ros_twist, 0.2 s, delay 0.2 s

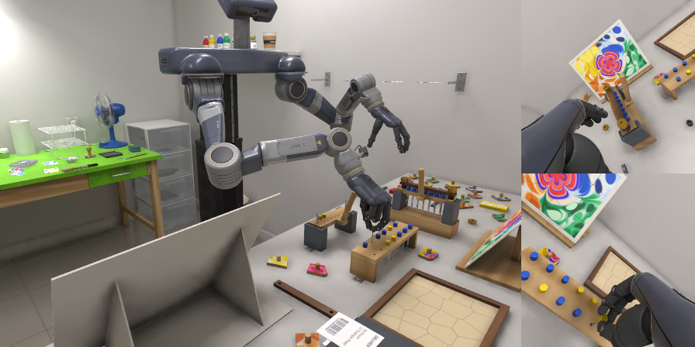R 599 -67 116, 0 0 -100, 100 1 0, 3, tips 15 38 124, 24 58 125, 6 54 124, -10 40 61, -21 39 55. L 462 270 249, 0 0 -100, -100 0 0, 96, tips 15 12 123, 21 -106 124, 4 -106 125, -13 -107 122, -28 -104 102. Base. Camera 958 -848 509, -67 68 -29, 71 70 -1

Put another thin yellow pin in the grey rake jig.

right_twist: {linear: {x: -0.123, y: 0.035, z: 0.133}, angular: {x: 0.00, y: 0.00, z: 0.00}}
right_gripper: {position: 0.000}
right_thumb: {thumb_x: 0.000, thumb_y: 0.000, thumb_z: 0.000}
right_index: {index_x: 0.000, index_y: 0.000, index_z: 0.000}
right_middle: {middle_x: 0.000, middle_y: 0.000, middle_z: 0.000}
right_ring: {ring_x: 0.000, ring_y: 0.000, ring_z: 0.000}
right_little: {little_x: 0.000, little_y: 0.000, little_z: 0.000}
left_twist: {linear: {x: 0.000, y: 0.000, z: 0.000}, angular: {x: 0.00, y: 0.00, z: 0.00}}
left_gripper: {position: 0.096}
left_thumb: {thumb_x: 0.000, thumb_y: 0.000, thumb_z: 0.000}
left_index: {index_x: 0.000, index_y: 0.000, index_z: 0.000}
left_middle: {middle_x: 0.000, middle_y: 0.000, middle_z: 0.000}
left_ring: {ring_x: 0.000, ring_y: 0.000, ring_z: 0.000}
left_little: {little_x: 0.000, little_y: 0.000, little_z: 0.000}
cmd_vel: {linear: {x: 0.000, y: 0.000}, angular: {z: 0.00}}
